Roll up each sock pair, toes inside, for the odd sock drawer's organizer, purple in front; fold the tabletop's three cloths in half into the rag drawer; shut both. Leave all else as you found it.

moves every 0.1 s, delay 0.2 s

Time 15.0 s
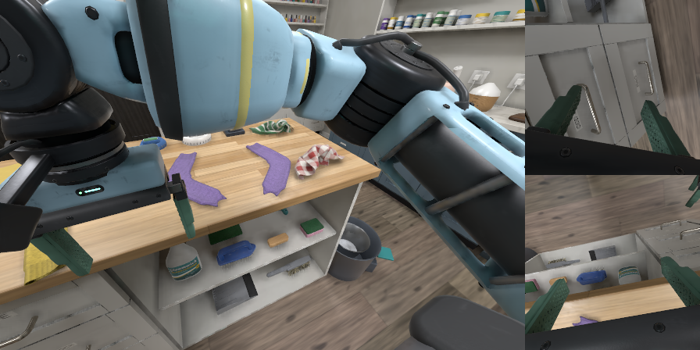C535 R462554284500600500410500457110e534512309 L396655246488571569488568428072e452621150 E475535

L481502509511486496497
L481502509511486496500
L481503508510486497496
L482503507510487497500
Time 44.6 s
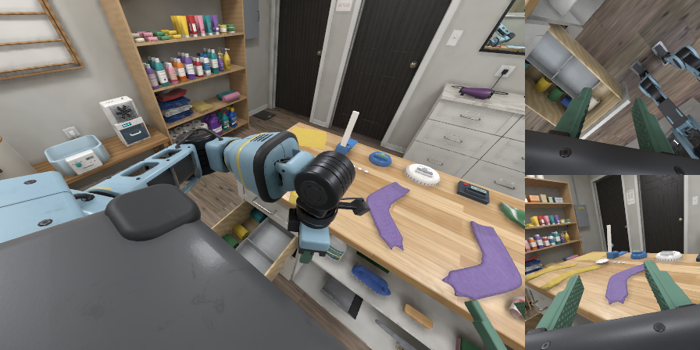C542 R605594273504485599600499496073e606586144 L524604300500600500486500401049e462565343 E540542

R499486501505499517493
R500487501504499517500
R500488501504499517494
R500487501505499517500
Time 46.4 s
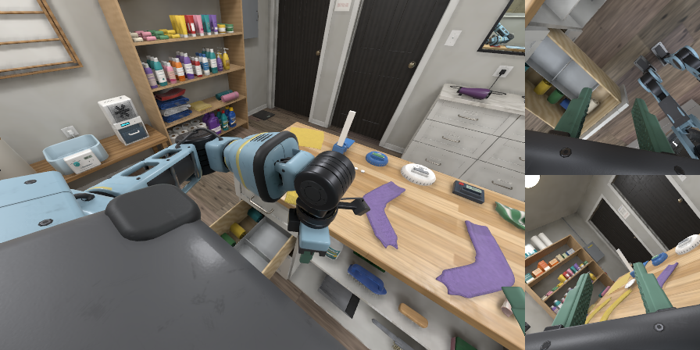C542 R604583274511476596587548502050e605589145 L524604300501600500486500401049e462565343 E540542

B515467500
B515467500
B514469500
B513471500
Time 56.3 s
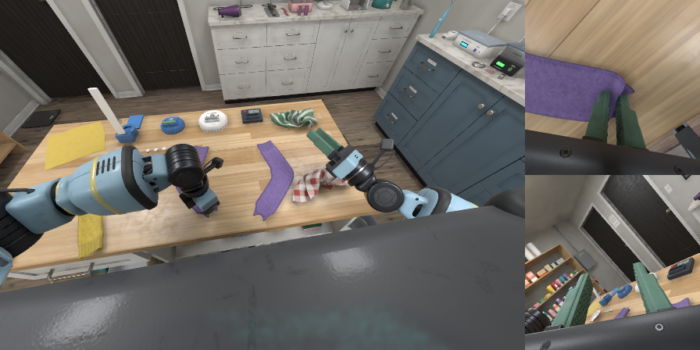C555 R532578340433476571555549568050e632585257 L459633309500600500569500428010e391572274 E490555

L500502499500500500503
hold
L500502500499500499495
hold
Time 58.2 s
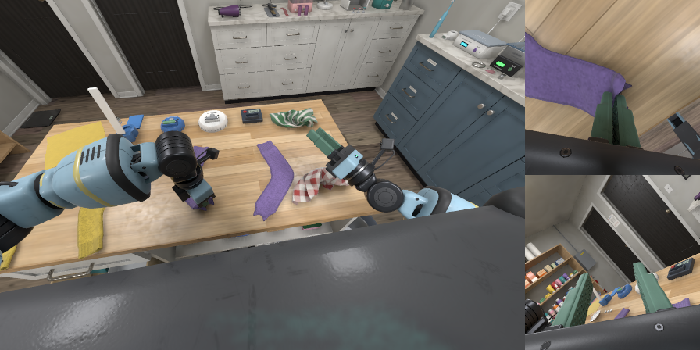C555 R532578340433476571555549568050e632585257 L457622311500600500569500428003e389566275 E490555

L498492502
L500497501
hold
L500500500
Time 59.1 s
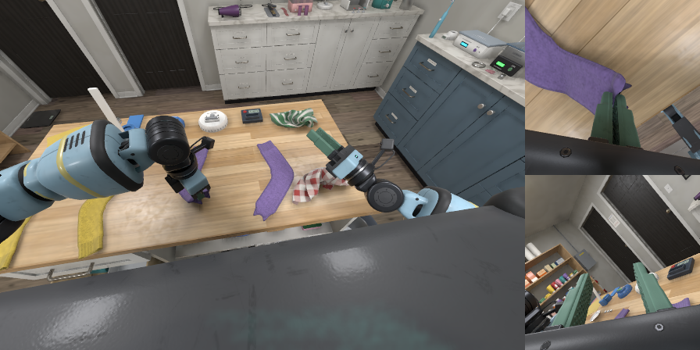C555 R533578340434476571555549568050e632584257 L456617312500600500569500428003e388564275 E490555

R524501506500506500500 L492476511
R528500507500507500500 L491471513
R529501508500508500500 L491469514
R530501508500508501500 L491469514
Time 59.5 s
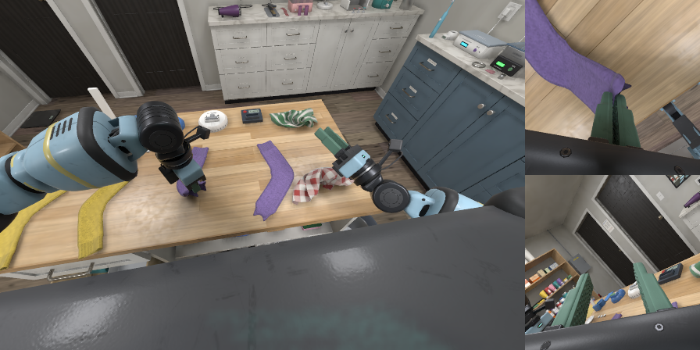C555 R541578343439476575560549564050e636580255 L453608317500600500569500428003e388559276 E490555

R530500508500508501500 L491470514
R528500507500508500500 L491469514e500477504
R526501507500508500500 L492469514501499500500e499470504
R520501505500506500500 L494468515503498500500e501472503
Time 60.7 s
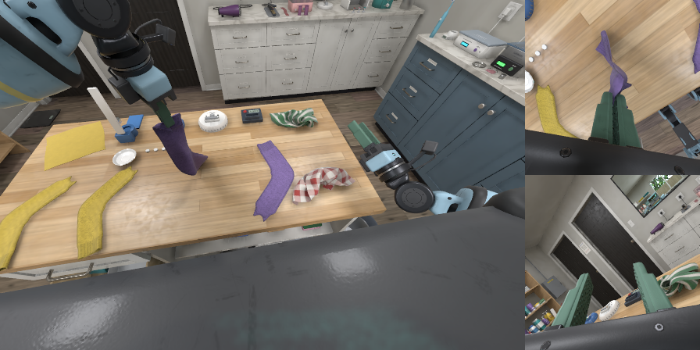C555 R561579348455476586571549551050e641569252 L448568335498599513576510435003e391532280 E490555

L503471514507494500500
L507478512506492499500
L512485510504490497500
L516492508503488495500
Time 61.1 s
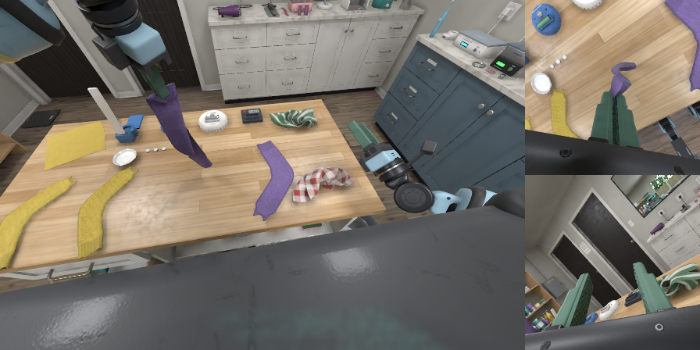C555 R561579348455476586571549551050e641569252 L449553342496597524581517444003e395524281 E490555

L519496508503487494500
L520498508503486494500
L519498507503485493500
L519498507503486493500
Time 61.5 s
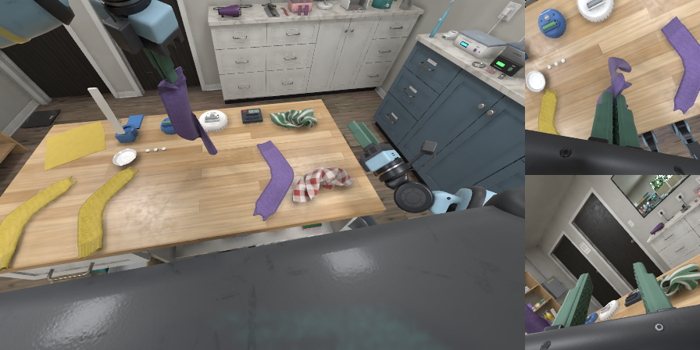C555 R561579348455476586571549551050e641569252 L456550345498596528591513461003e401523284 E490555

L519499507503486494500
L520499507502486494500
L520498507502486493500e513497505
L519498508503486493500e512495504
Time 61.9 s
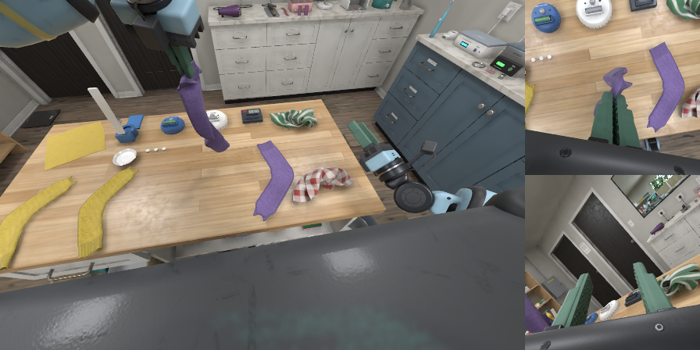C555 R561579348455476586571549551050e641569252 L464549349501595532598505482003e407523287 E490555

L519498507503486494500e514497505
L518498507502486494500
L518498507502486493500
L518500506501486492500
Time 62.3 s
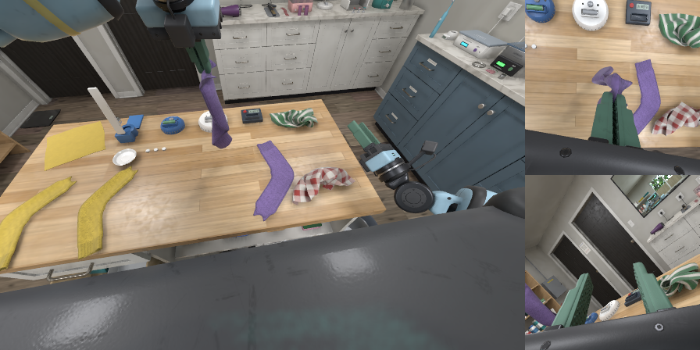C555 R561579348455476586571549551050e641569252 L472548351503594535600497501003e411521289 E490555

L517500505500487492500
L517500505500487492500
L516500504500487491500
L516501504499488490500
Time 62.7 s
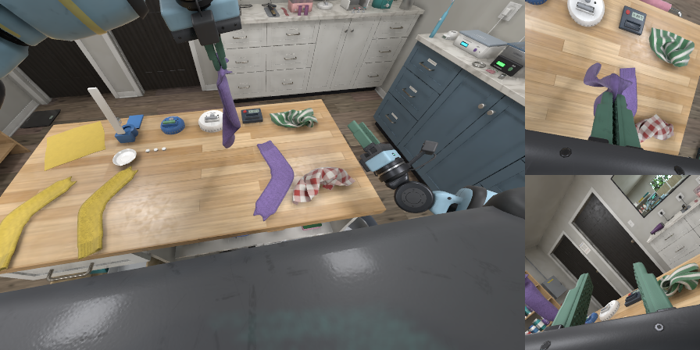C555 R561579348455476586571549551050e641569252 L480548354506593537596484524003e418522291 E490555

L516500504499488490500
L517501504499487491500
L516501505499487491500
L516501505500488491500
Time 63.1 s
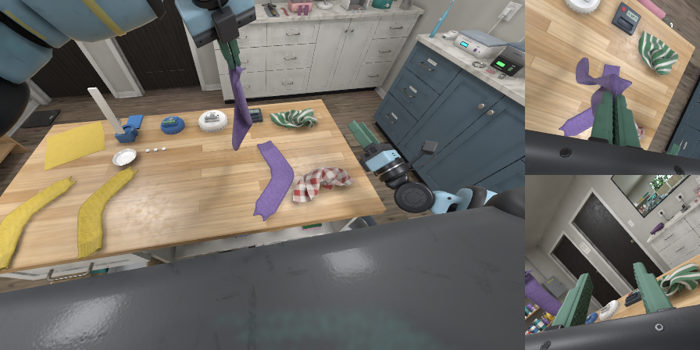C555 R561579348455476586571549551050e641569252 L487548356512592537586472542003e423523293 E490555

L515500504500488491500
L516500504499487490500
L516500504499487490500
L516501505499488491500
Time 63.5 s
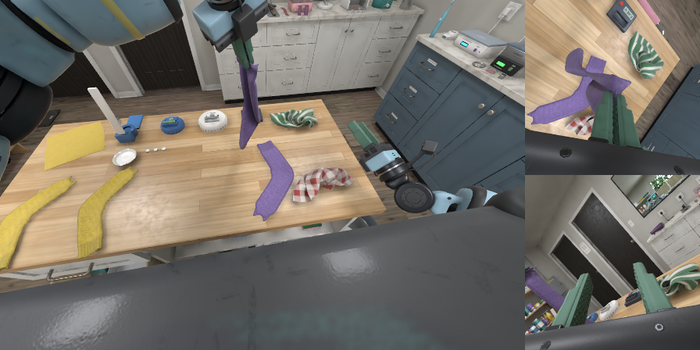C555 R561579348455476586571549551050e641569252 L494548358517590539573462557003e427525294 E490555

L516500505500488491500
L515500504500488491500
L514500504499489492500
L510500503499492494500
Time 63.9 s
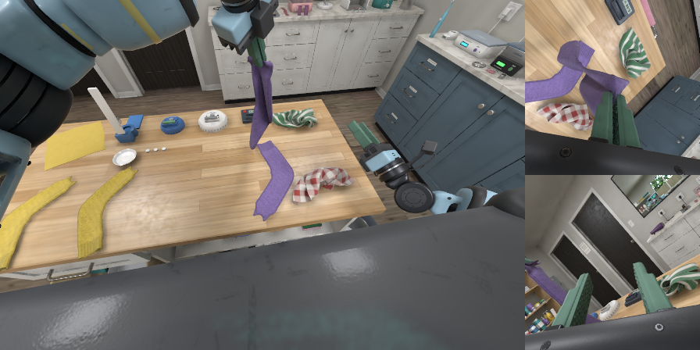C555 R561579348455476586571549551050e641569252 L501548360522588542554453570003e431527295 E490555

L507500502500495496500
L503500501500497498500
hold
L500500500
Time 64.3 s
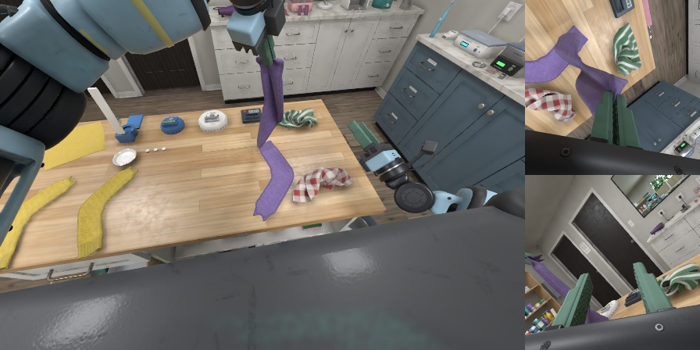C555 R561579348455476586571549551050e641569252 L505548361524587544543450575003e433527295 E490555

hold
hold
hold
hold
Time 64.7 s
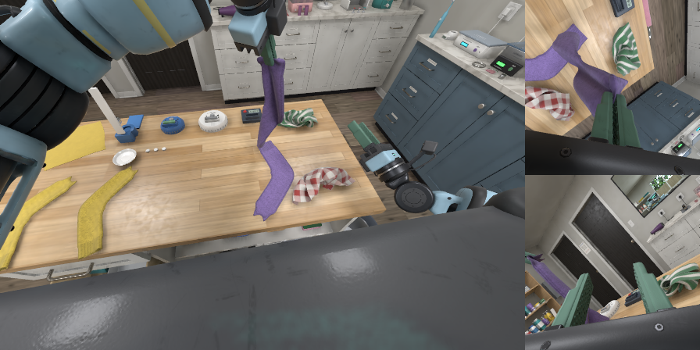C555 R561579348455476586571549551050e641569252 L505548361524587544542450576003e433527295 E490555

hold
hold
hold
hold
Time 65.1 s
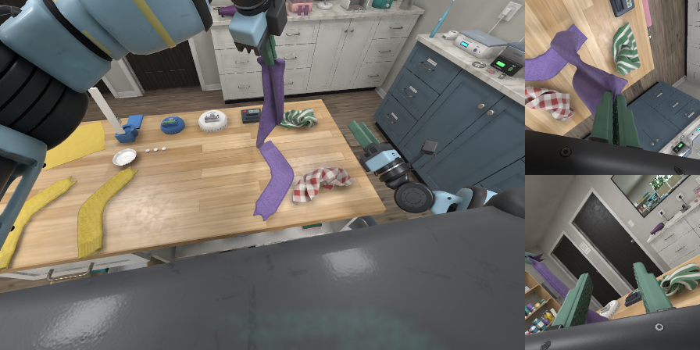C555 R561579348455476586571549551050e641569252 L505548361524587543542450576003e433527295 E490555

hold
hold
hold
hold
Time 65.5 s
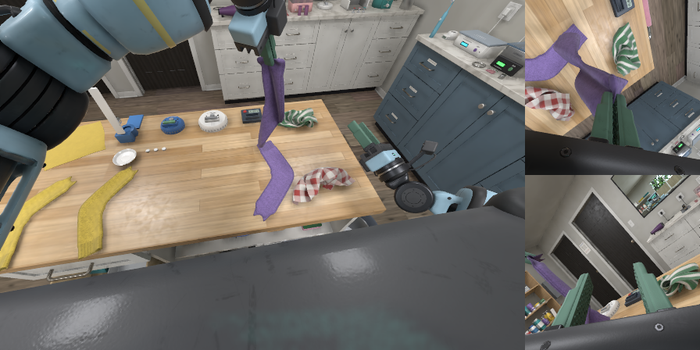C555 R561579348455476586571549551050e641569252 L505548361524587543542450576003e433527295 E490555

hold
hold
hold
hold
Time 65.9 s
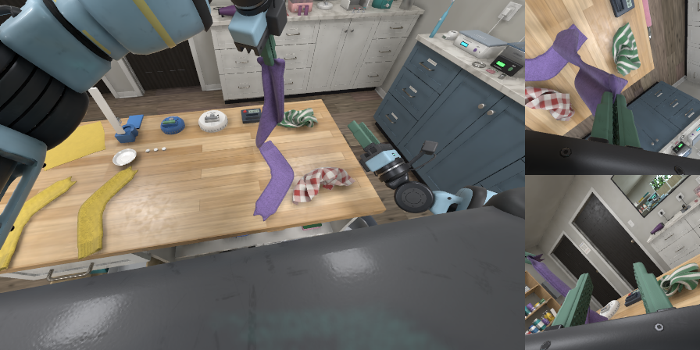C555 R561579348455476586571549551050e641569252 L505548361524587543542450576003e433527295 E490555

hold
hold
hold
hold
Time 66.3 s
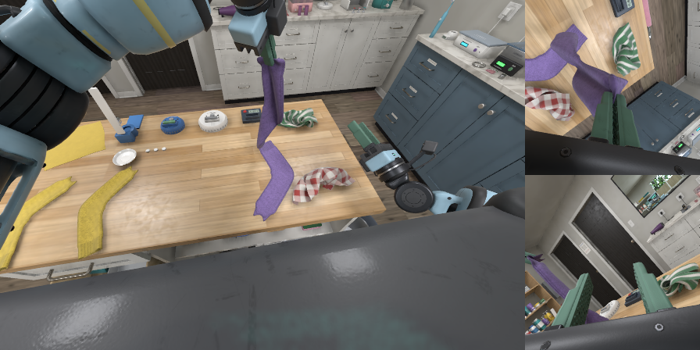C555 R561579348455476586571549551050e641569252 L505548361524587543542450576003e433527295 E490555

L501500502500499498500
L503501504500497497500
L505502507500495495500
L508502509499493493500
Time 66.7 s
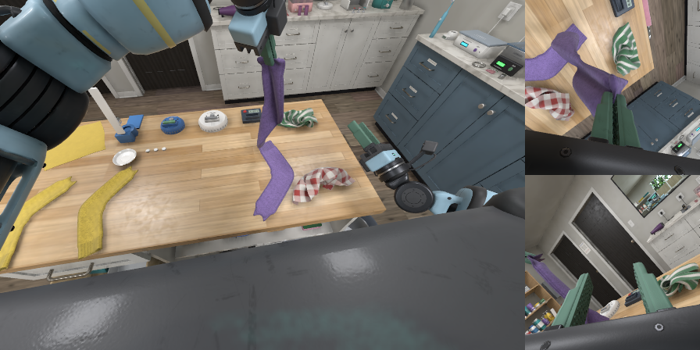C555 R561579348455476586571549551050e641569252 L506548362525586544541450576003e433528295 E490555

L509502511499492492500
L510501511500491491500
L510501512500491491500
L510502512499491491500
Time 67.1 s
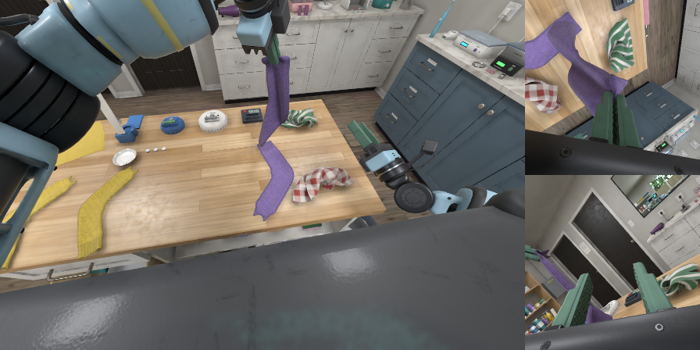C555 R561579348455476586571549551050e641569252 L509549365528585545529448580003e436529295 E490555

L510503512499491491500
L509502512500491491500
L510501512500491491500
L510502512499491491500
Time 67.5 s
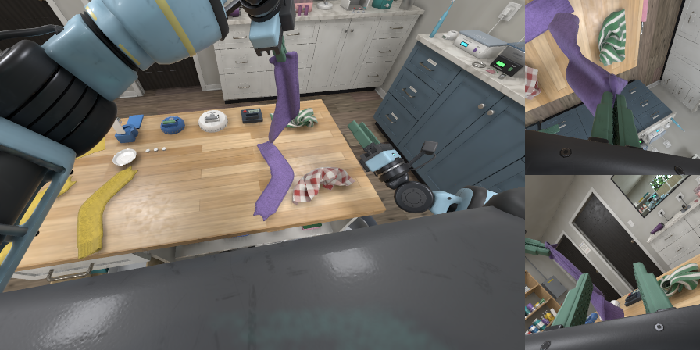C555 R561579348455476586571549551050e641569252 L513550370533581548511446583003e440531296 E490555

L509502512499492491500
L508502511500493492500
L505501508500494494500
L503500505500496497500
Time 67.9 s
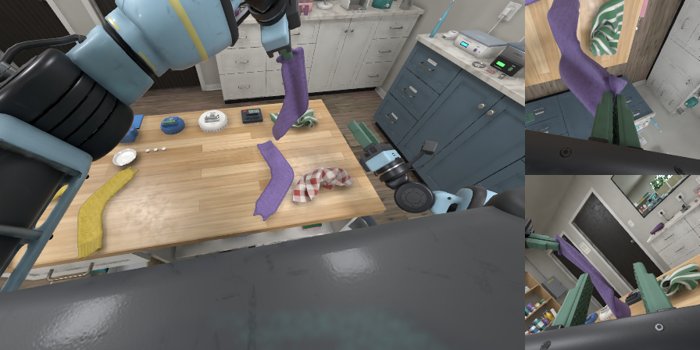C555 R561579348455476586571549551050e641569252 L517551376537576552490447584003e445533296 E490555

L502500502
hold
L500500500
hold
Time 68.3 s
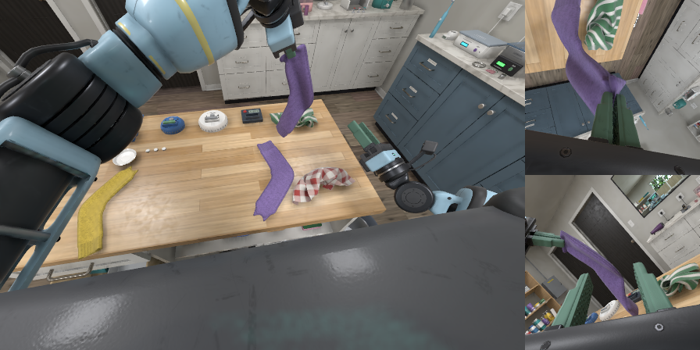C555 R561579348455476586571549551050e641569252 L519551378538575554484447584003e446534296 E490555

L500500500500500499500
L500500500
hold
hold
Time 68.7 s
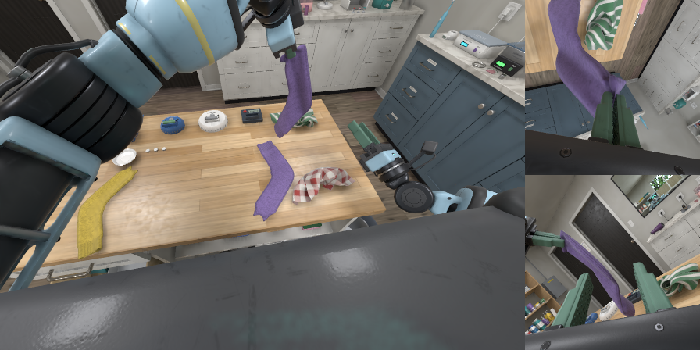C555 R561579348455476586571549551050e641569252 L519551378538575554484447584003e446534296 E490555

hold
hold
hold
hold
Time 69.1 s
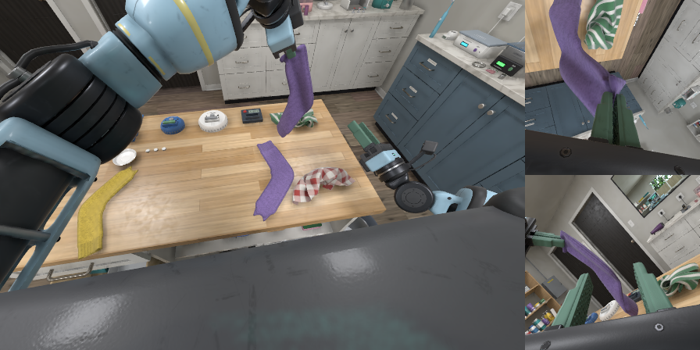C555 R561579348455476586571549551050e641569252 L519551378539575554484447584003e446534296 E490555

hold
hold
hold
hold
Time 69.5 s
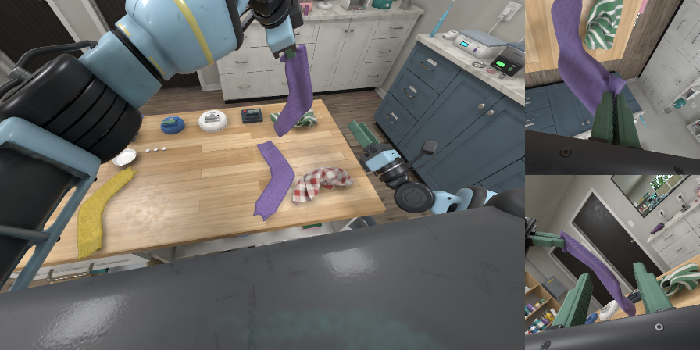C555 R561579348455476586571549551050e641569252 L519551378538575554484447584003e446534296 E490555

hold
hold
hold
hold
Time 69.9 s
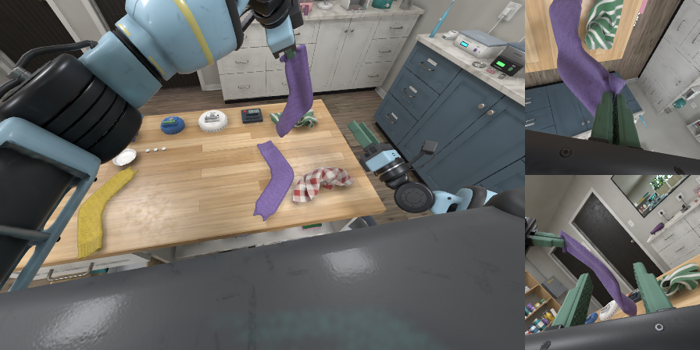C555 R561579348455476586571549551050e641569252 L519551378538575554484447584003e446534296 E490555

hold
L499500500499498500500
L499501500498496499500
L498502500497493497500
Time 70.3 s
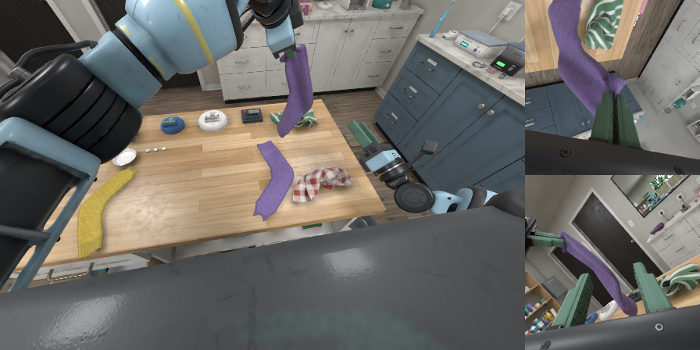C555 R561579348455476586571549551050e641569252 L519551378538575554484448584003e446534296 E490555

L497504500496490496500
L496504500495488495500
L496504499495487495500
L496505499495487495500
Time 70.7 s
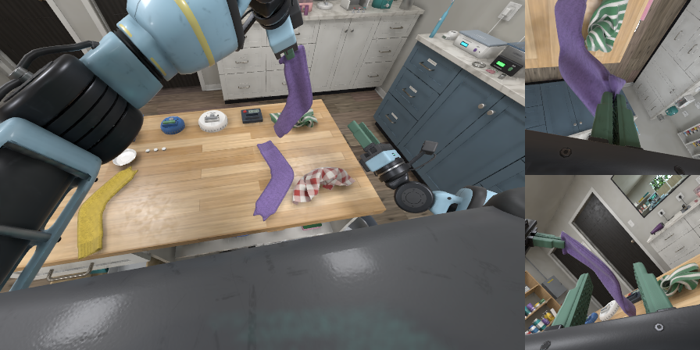C555 R561579348455476586571549551050e641569252 L518552378536576555474452584003e446534296 E490555

L495505500495487495500
L495505499495487495500
L496504499495488496500
L496504500495487495500
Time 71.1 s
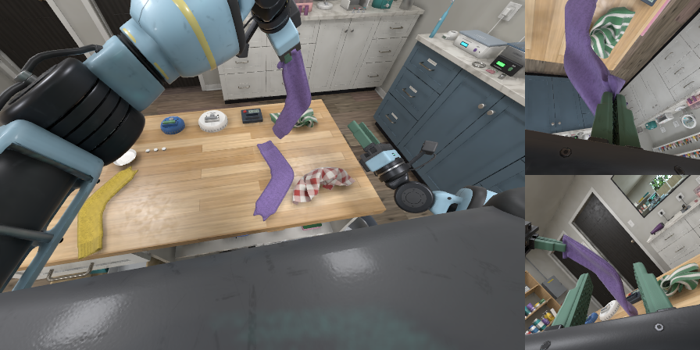C555 R561579348455476586571549551050e641569252 L516554378530578555452462579003e446535296 E490555

L496504499495487495500
L496505499494488495500
L496505499494487495500e502497499
L496505499495487495500
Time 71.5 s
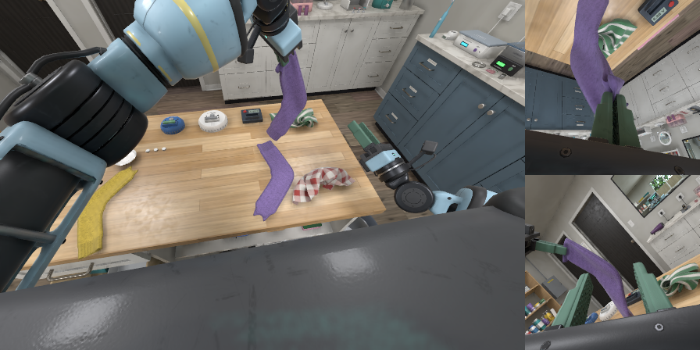C555 R561579348455476586571549551050e641569252 L514556377525580555436472571003e448536296 E490555

L496504499495488495500
L496504499495488495500
L497504499496489496500
L498503499497492497500
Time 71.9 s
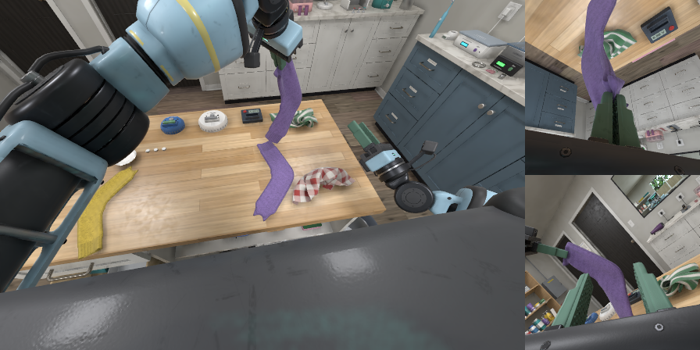C555 R561579348455476586571549551050e641569252 L512558377521583552421483559003e448535296 E490555

L498502500498495498500
hold
L500500500499499500500
L500500500
